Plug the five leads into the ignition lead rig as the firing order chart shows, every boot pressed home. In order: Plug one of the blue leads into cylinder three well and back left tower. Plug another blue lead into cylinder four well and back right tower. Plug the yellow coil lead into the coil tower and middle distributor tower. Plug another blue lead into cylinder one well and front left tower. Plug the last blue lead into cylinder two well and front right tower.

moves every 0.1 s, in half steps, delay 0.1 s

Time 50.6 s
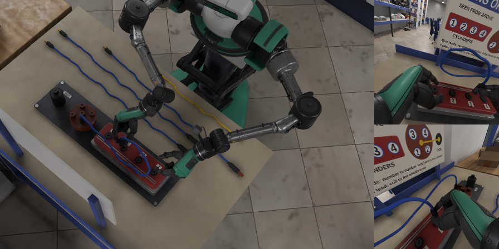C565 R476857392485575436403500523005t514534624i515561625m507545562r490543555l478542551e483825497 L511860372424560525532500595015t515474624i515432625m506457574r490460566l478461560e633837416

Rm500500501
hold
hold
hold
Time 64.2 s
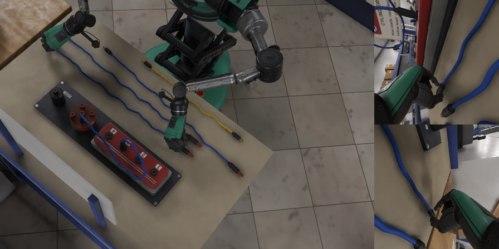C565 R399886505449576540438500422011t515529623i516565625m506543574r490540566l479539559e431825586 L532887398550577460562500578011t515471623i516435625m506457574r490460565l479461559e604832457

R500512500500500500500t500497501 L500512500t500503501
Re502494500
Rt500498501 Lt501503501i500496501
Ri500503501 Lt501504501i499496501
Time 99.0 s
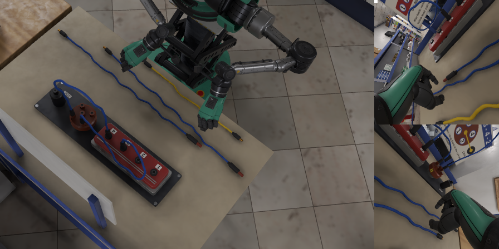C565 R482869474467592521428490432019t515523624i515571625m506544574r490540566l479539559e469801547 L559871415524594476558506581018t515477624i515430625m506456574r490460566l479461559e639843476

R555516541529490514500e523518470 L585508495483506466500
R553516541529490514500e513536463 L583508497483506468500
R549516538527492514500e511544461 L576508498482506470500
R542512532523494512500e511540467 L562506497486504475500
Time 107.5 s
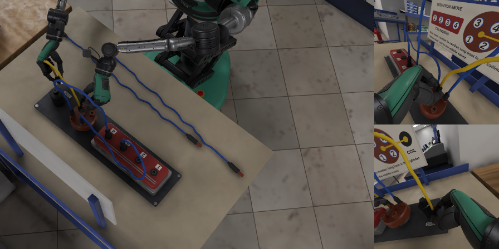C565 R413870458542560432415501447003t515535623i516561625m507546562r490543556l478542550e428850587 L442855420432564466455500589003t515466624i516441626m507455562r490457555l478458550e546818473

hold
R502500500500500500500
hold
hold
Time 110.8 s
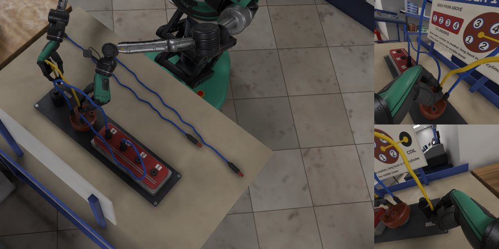C565 R413870458542560432415501448003t515535623i516561625m507546562r490543556l478542550e428850587 L442855420431564465455500589003t516466624i516441626m507455562r490457555l478458550e546818473

L502500502500500496500
L504502504499500492500
Le496508498
Re500494502
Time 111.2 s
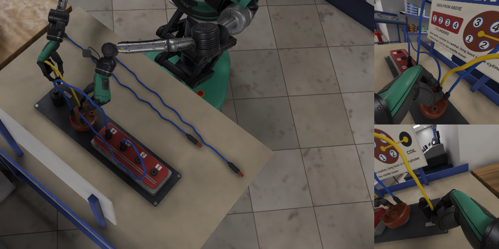C565 R413870458542560432415501448003t515535623i516561625m507546562r490543556l478542550e428850587 L442856420434566465455502589003t516466624i516440626m507455562r490457555l478458550e546819473

hold
Rt502512496i502490497 L500496500500500500500
R502502502
hold
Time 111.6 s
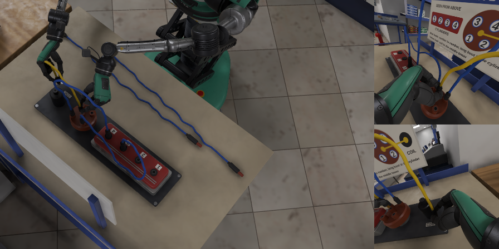C565 R413870458542560432415500448003t516535623i516561625m507546562r490543556l478542550e428849587 L442856420434567465455502589003t516466624i516440626m507455562r490457555l478458550e545819473

hold
hold
hold
hold
Lt501485495
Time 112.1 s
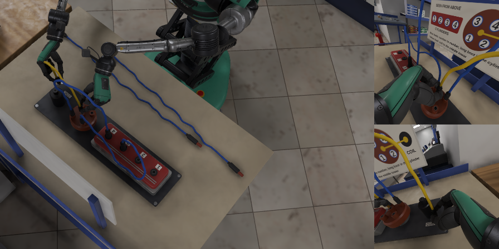C565 R413870458542560432415501448003t516536623i516561625m507546562r490543556l478542550e428849587 L442856420434567465455502589003t516466624i516440626m507455562r490457555l478458550e545819473

hold
hold
hold
hold
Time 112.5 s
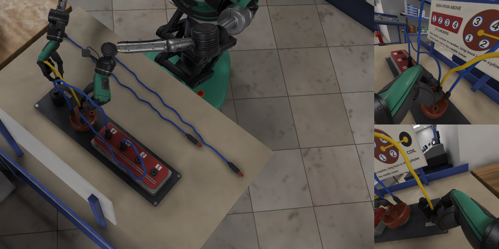C565 R413870458542560432415501448003t516536623i516561625m507546562r490543556l478542550e428849587 L442856420434567465455502589003t516466624i516440626m507455562r490457555l478458550e545819473

L502504500
L504508500e503510490
L504510500e503516490
L502510500e503514492
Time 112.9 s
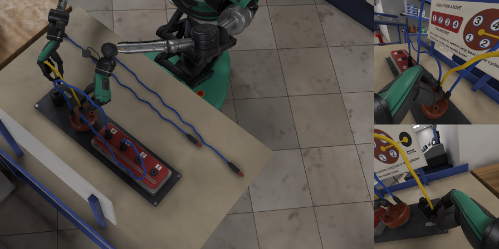C565 R413870458542560432415501448003t516536623i516561625m507546562r490543556l478542550e428849587 L443857420434567465455502589003t515466624i516440626m507455562r490457555l478458550e546821472

L500506500e498510496
L500506500t501484495i503517494
L500506500t501481493i503520492
Lt501478492i504523490
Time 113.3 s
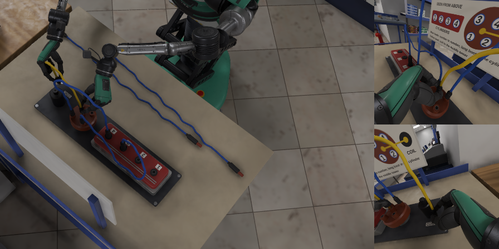C565 R413870458542560432415501448003t516536623i516561625m507546562r490543556l478542550e428849587 L443858420434566465455502589003t516466624i516440626m507455562r490457555l478458550e546822471

Lt502475490i505526488
Lt502473488i505528487
Lt503470486i505531485
hold
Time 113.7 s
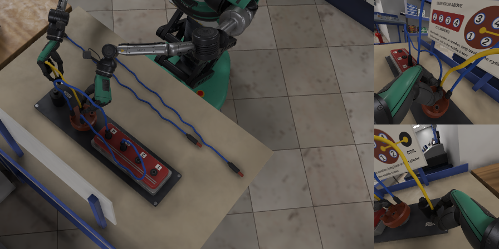C565 R413870458542560432415501448003t516536623i516561625m507546562r490543556l478542550e428849587 L443858420434567465455502589002t516465624i517441626m507455562r490457555l478458550e546822471

Lt502473489i505528487
Lt502471487i506531485
hold
L500504502
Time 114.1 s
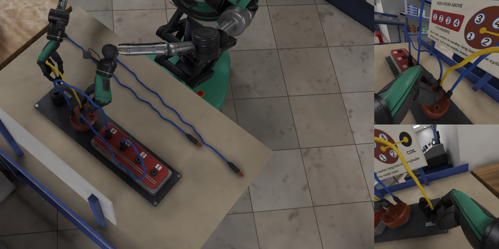C565 R413870458542560432415501448003t516536623i516561625m507546562r490543556l478542550e428849587 L443858420434567465455502589002t516465624i516441626m507455562r490457555l478458550e546822471

L498508502
L496514502
L496520502
L498522502
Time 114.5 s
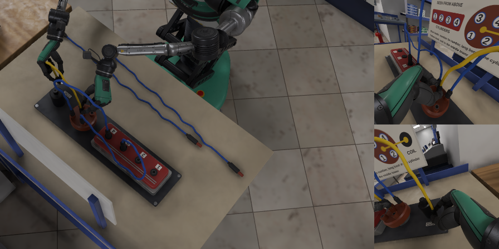C565 R413870458542560432415500448003t516536623i516561625m507546562r490543556l478542550e428849587 L442860420434566465455502589002t516465624i516441626m507455562r490457555l478458550e546823471

L498524502
L498528502
L496530502
L496530500i505532484
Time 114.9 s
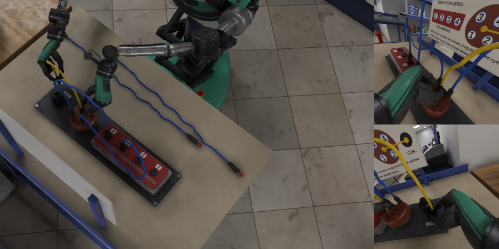C565 R413869458542560432415500448003t516536623i516561625m507546562r490543556l478542550e428849587 L443861421434566464455503589002t517465624i516441626m507455562r490457555l478458550e546824471

hold
hold
hold
hold
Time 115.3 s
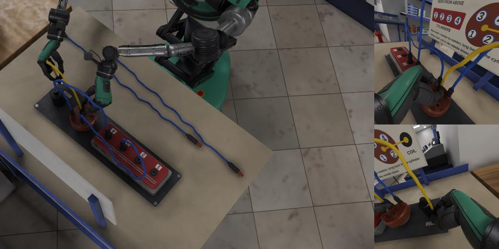C565 R413869458542560432415500448003t516536623i516561625m507546562r490543556l478542550e428849587 L443861421433565464455503589002t518465624i517441626m507455562r490457555l478458550e546824471

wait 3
L496516500
L496510500
L496504500
L496500502
L498496502
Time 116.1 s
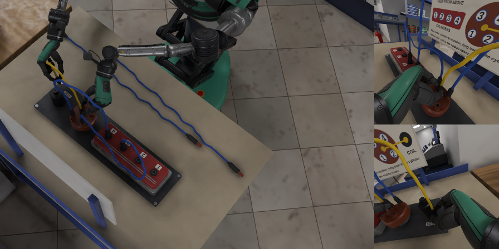C565 R413870458542560432415501448003t516536623i516561625m507546562r490543556l478542550e428849587 L442861421434566465455502589002t517465624i517441626m507455562r490457555l478458550e546824471

L498494502
hold
Lt503478492i504525489
Lt503483494i503521492
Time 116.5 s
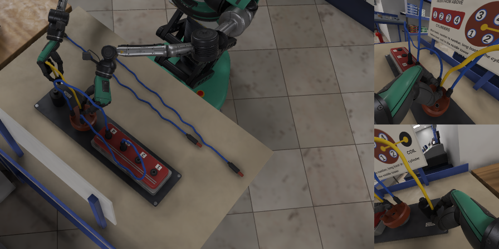C565 R413870458542560432415501448003t516536623i516561625m507546562r490543556l478542550e428849587 L442861421434567465455502589002t515465624i516441626m507455562r490457555l478458550e546824471

Lt504479492i504524490
Lt505476490i505526488
Lt504473488i503529485
Lt504470487i504532484
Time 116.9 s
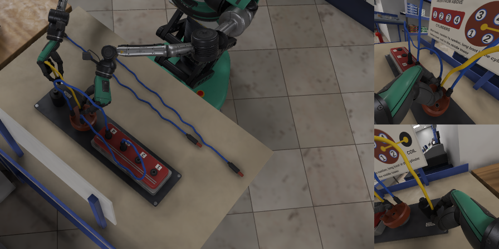C565 R413870458542560432415501448003t516536623i516561625m507546562r490543556l478542550e428849587 L442861421434567465455502589002t515465624i516441626m507455562r490457555l478458550e546824471

hold
Lt506470486
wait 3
Lt504480492i504522491
Lt501495499i501505499
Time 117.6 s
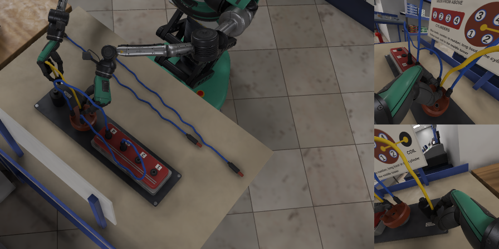C565 R413870458542560432415501448003t516536623i516561625m507546562r490543556l478542550e428849587 L442861421434567465455502589002t515465624i516441626m507455562r490457555l478458550e546824471

Lt500501500i499499500
Lt499501500
Lt500502499i499499499
Lt500502499i499499499
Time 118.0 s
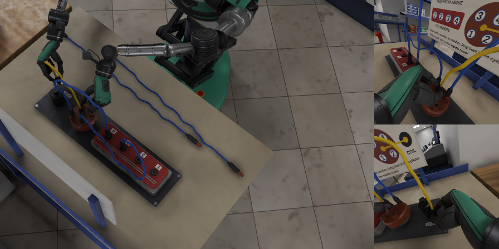C565 R413870458542560432415501448003t516536623i516561625m507546562r490543556l478542550e428849587 L442860421434567465455502589006t514467624i516438627m507455562r490457555l478458550e546824471

Lt501506500i499494499m500500502r500501502l500501501
Lt500507501i499493500m500503504r500502506l501503503
Lt500505501i499495500m500500505r500501504l500502504
Li500499500m500501507r501503504l501501506
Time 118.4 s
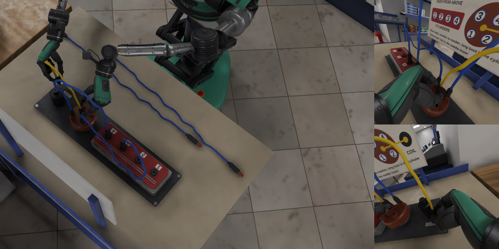C565 R413870458542560432415501448003t516536623i516561625m507546562r490543556l478542550e428849587 L442860421434567465455502589014t515473624i515432626m507456565r490459559l478460553e546824471

R500494500502500498500 L506494502m500500505r501502504l501501505
R500478498506500495500 L523478512500502500500m500500502
R500462496511502491500e503492490 L536466521500504500500m500500502r500500502l500500502e543464486
R503458492513504491500e504474474 L536472527500512502500r499500502
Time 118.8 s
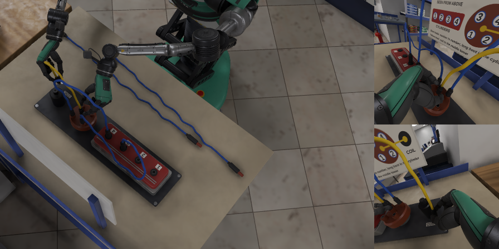C565 R413867458544561434415505448003t516536623i516561625m507546562r490543556l478542550e428848585 L445858422434567466456502590015t515474624i515431626m507456571r491461564l479461558e551820469

R503464488512506495500 L523488532500520502500m500500502r499499501l500500501
R500466482510510499500t500512496i501489497 L511502531502526502500m499500502r500499501
R500474480508514499500 L503516532502532502500r500499501
R500472478508514499500t500511496 L501518534502534504500
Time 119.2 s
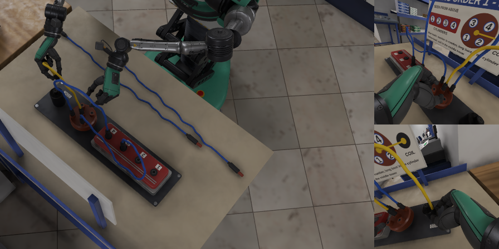C565 R413860455542565436412512454003t516536623i516562625m507546562r490543556l478542550e429842579 L449856430428566477470501596015t515474624i515431626m506457573r490460565l479461559e561818465

R502472478508514501500 L501518534502534504500m500500501
R502472478508514501500 L501518534502534504500
R502472478506514501500t500511496i502487496 L501518534500534504500
R502472476506512501500i502488496 L501520536500536504500e533510487
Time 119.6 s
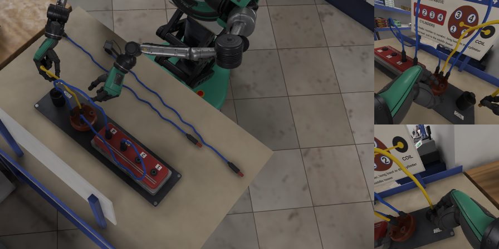C565 R413854450536568436408515464003t516536623i516562625m507546562r490543556l478542550e432837571 L448860438423564496495500600015t515474624i515431626m506457574r490460566l479461560e568821461

R502474478508512501500 L501518536502536504500
R502474478506514501500i502487496 L499518534502534504500
R504480480504512502500i502488496 L499518530502530504500
R503492484498510506500 L498518520502524504500
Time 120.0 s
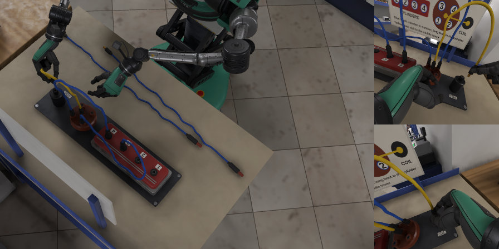C565 R413849445530571436405516474003t515536623i516562625m507546562r490543556l478542550e436833564 L448865446423561516520500598015t515474624i515431626m506457574r490460566l479461560e574824459

R501506490491508511500 L495516512500518502500
R498518498485504515500 L494514503500510500500
R500524500483502515500 L494512499500504500500
R502522502485500511500 L494508496
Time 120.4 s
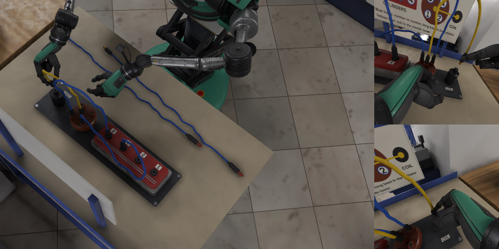C565 R413851443521568430403506477003t515536623i516562625m507546562r490543556l478542550e434836566 L447868448424561525531500595015t515474624i515431626m506457574r490460566l479461560e574826458

R504514500489500507500e493506517 L496504496
hold
hold
hold
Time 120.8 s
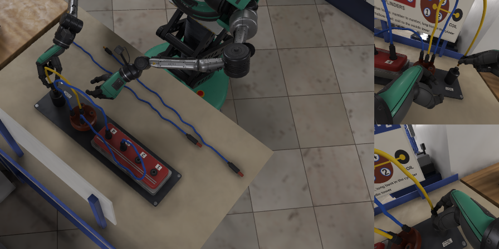C565 R413853443518564425403501477003t515536623i516562625m507546562r490543556l478542550e433836569 L446869448424560525531500595015t515474624i515431626m506457574r490460566l479461560e574826458

hold
hold
hold
hold
hold
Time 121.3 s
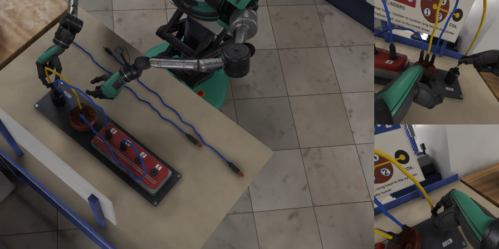C565 R413853443518564426403501477003t515536623i516562625m507546562r490543556l478542550e433837569 L446869448424560525531500595015t515474624i515431626m506457574r490460566l479461560e574826458

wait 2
R502506502
R502510504
R502512504
R502510504
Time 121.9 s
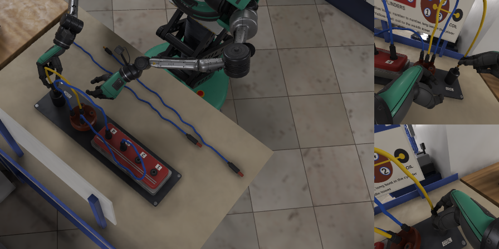C565 R413855443518564426403501477003t515536623i516562625m507546562r490543556l478542550e433837569 L446869448424560525531500595015t515474624i515431626m506457574r490460566l479461560e574826458

R500510502t501511496
R500508500
R500508500
R500508500t501514495i502485495
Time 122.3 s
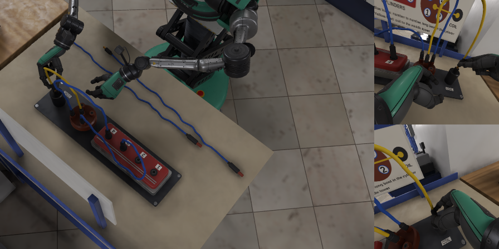C565 R413857444518564425403501477003t516536623i516562625m507546562r490543556l478542550e433838570 L446869448424560525531500595015t515474624i515431626m506457574r490460566l479461560e574826458

R500506500t501517494i502482494
Rt502519492i503480492
Rt502522490i504477490
Rt502524489i505474488
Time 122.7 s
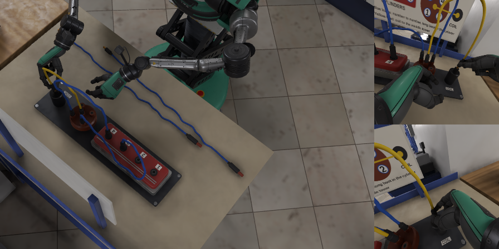C565 R413857444518564425403501477002t516537623i515561625m507546562r490543556l478542550e432838570 L446869448424560525531500595015t515474624i515431626m506457574r490460566l479461560e574826458

R502504498t502525488i505473487
R504508498
R508514499
R506518499
